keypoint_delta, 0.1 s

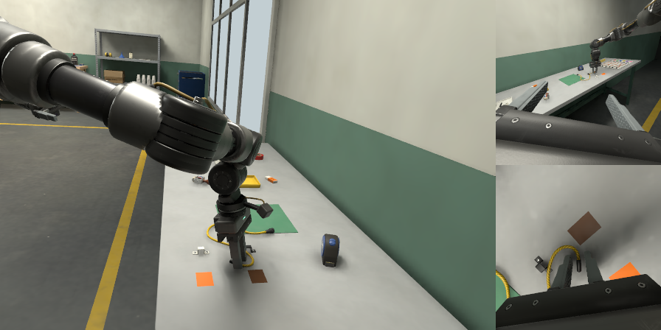R 20 450 708, 20 98 -6, -29 0 -96, 24. L -595 213 1168, 90 7 -42, -42 35 -84, 110. Camera 468, 3 29 96, 100 -9 0

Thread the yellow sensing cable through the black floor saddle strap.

R500506500500500500500500500 L500500500
